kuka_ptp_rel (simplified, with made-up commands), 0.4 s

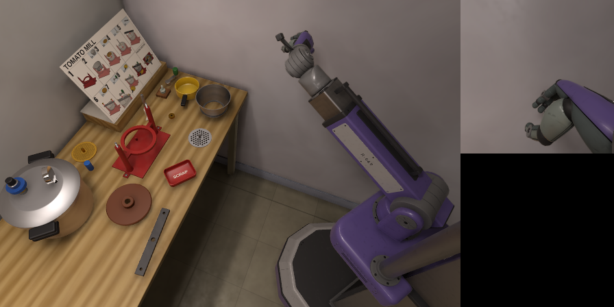R joints -15 115 60 -58 -74 104, 696 3 418, 75 -11 -65, 10 -95 28, 31, tips 15 23 122, 21 69 123, 4 68 123, -12 69 120, -28 73 108. Torso joints 600. Base. Camera 66 675 1069, 45 -31 -84, -54 -84 2

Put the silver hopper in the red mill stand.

PTP_REL {A1 0.31, A2 -4.14, A3 -12.3, A4 6.72, A5 9.84, A6 -12.16}
GRIP(27.1)
SET_thumb({thumb_x -0.1, thumb_y 4.5, thumb_z -0.3})
SET_index({index_x 0.0, index_y -0.2, index_z -0.1})
SET_middle({middle_x 0.0, middle_y -1.1, middle_z -1.1})
SET_little({little_x -0.1, little_y -2.0, little_z 0.0})
